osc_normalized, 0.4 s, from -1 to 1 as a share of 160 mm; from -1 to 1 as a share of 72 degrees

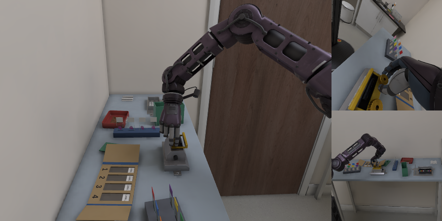R 431 -357 89, 0 -1 -100, 16 99 0, 23, tips 13 20 104, 20 56 106, 5 56 105, -8 33 56, -18 33 50. Base. Camera 518 272 476, -8 -91 -41, -100 8 3

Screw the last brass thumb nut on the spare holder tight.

[0.000, 0.000, -0.001, 0.003, -0.001, -0.600, 0.90, 0.009, 0.132, -0.035, -0.007, -0.053, -0.016, 0.000, -0.042, -0.019, 0.000, -0.001, -0.012, -0.001, 0.000, -0.013, 0.000, 0.000, 0.000]
